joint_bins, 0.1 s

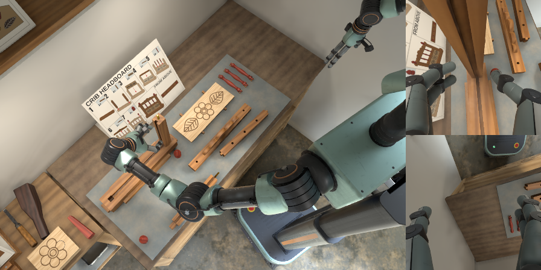R joints -21 129 129 108 -50 -51, 381 -350 337, 0 0 -100, 0 100 0, 126, tips 0 -75 146, 12 74 147, -12 74 147. L joints 29 42 57 78 -96 -12, 547 433 219, 18 -65 -74, -98 -13 -13, 53, tips 0 36 145, 12 -34 146, -12 -34 147. Torso joints 881. Base. Camera 59 531 1415, 30 -20 -93, -56 -83 0

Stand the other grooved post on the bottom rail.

128 128 128 128 128 128 255 128 128 128 128 128 128 128 128 128 127 128 134 116 129 113 108 128 128 128 128 128 128 128 128 128 128 128 128 128
